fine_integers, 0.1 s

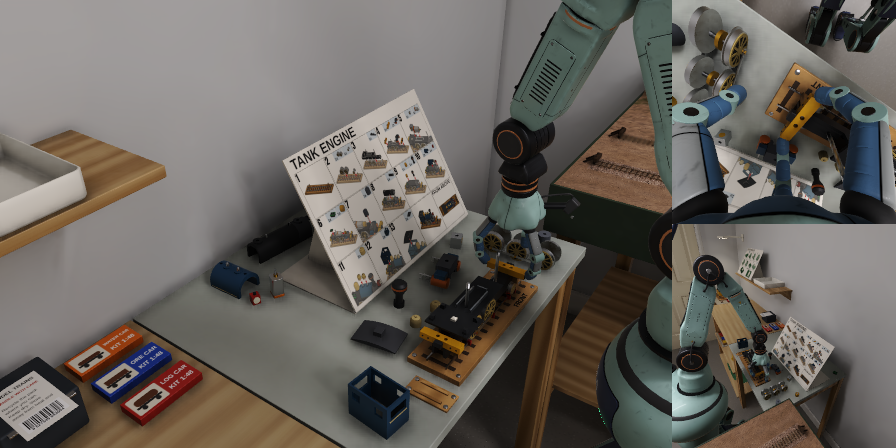R 210 -188 66, -4 -9 -100, 38 92 -10, 84, tips 0 -55 147, 42 22 147, -42 22 146. Base. Camera 244 832 744, 24 -82 -52, -96 -26 -3
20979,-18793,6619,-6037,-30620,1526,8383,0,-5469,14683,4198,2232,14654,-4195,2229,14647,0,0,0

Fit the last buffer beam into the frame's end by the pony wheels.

20981,-18793,6520,-6034,-30622,1526,6933,0,-5500,14682,3705,2187,14612,-3712,2169,14608,15,-7,0
